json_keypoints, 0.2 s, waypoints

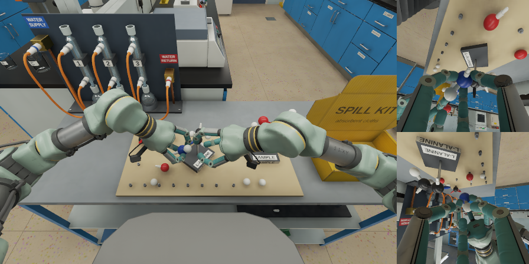R 431 -11 954, 32 73 -60, -68 62 39, 32, tips 0 -24 146, 21 12 146, -21 12 146. L 449 51 915, 18 -51 -84, 47 80 -38, 25, tips 0 24 146, 17 -8 144, -17 -9 145. Base. Head 0 48. Camera 105 0 1385, 66 0 -75, 0 -100 0
{"right": {"points": [392.2, -98.7, 1026.7, 448.7, -27.7, 944.0, 413.3, 5.0, 964.4], "thumb": [0.0, -24.0, 146.4], "index": [21.2, 12.2, 146.2], "middle": [-20.8, 12.0, 146.5]}, "left": {"points": [427.4, 111.8, 1016.3, 459.5, 68.9, 906.6, 438.1, 33.0, 923.7], "thumb": [0.0, 24.2, 145.9], "index": [16.9, -8.2, 144.4], "middle": [-16.7, -8.6, 145.3]}, "base": [0.0, 0.0, 0.000], "head": [0.001, 0.839]}

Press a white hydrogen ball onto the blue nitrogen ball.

{"right": {"points": [390.5, -116.7, 1052.9, 439.4, -54.3, 958.2, 401.7, -16.5, 981.7], "thumb": [0.0, -27.4, 146.4], "index": [23.8, 13.2, 146.2], "middle": [-23.7, 13.9, 146.5]}, "left": {"points": [436.1, 151.3, 1024.1, 467.7, 99.5, 919.5, 443.0, 83.6, 924.1], "thumb": [0.0, -2.1, 132.2], "index": [-13.1, 7.8, 121.4], "middle": [13.5, 9.7, 120.8]}, "base": [0.1, 0.0, 0.000]}
